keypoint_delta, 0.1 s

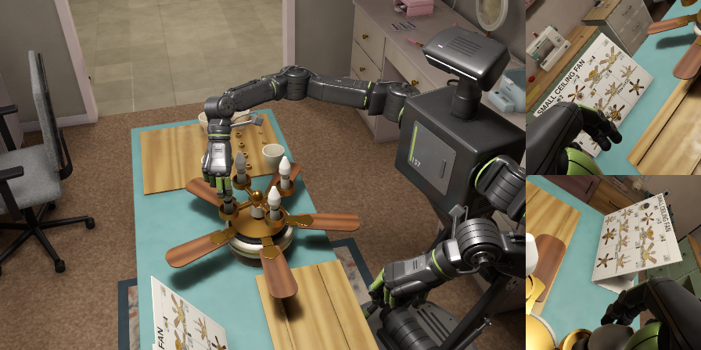R -135 945 1112, 0 100 1, -6 1 -100, 26, tips 15 25 124, 24 65 126, 6 66 125, -10 40 62, -21 40 56. L 234 852 652, 0 100 1, 98 0 -18, 48, tips 15 -15 124, 24 -78 125, 6 -79 126, -9 -40 66, -22 -39 60. Base. Camera 1220, -2 63 78, 100 4 0

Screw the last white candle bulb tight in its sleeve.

R499500500511500481490499517t503522493i498487496m500489496r500500497l500499499 L500500500505500499496500501t500501500i500500500m500499500r500500500l500500499 B500500500
